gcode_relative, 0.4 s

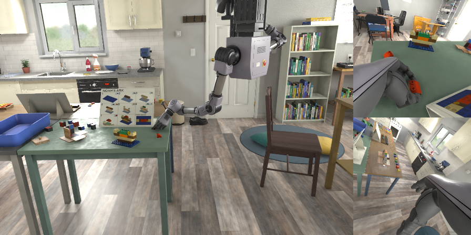R 278 -354 565, 0 0 -100, 100 0 0, 96, tips 15 -12 123, 26 105 124, 5 106 125, -16 106 122, -40 102 103. L 512 394 14, 61 30 -73, 54 -83 11, 16, tips 14 -23 124, 22 -64 125, 5 -44 71, -11 -40 64, -27 -38 57. Base. Camera -793 1610 668, 63 -71 -31, -75 -66 -3

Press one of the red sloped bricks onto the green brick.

T2 G91 G1 X-1.6 Y26.1 Z36.8 A0.0 B-0.1 C-1.4 S1.0
T2 M100 (thumb) 0.2 -1.1 -0.3
T2 M100 (index) 0.0 1.4 -0.1
T2 M100 (middle) 0.0 -0.1 -4.0
T2 M100 (ring) -0.1 -0.1 -4.0
T2 M100 (little) -0.1 0.0 -1.4
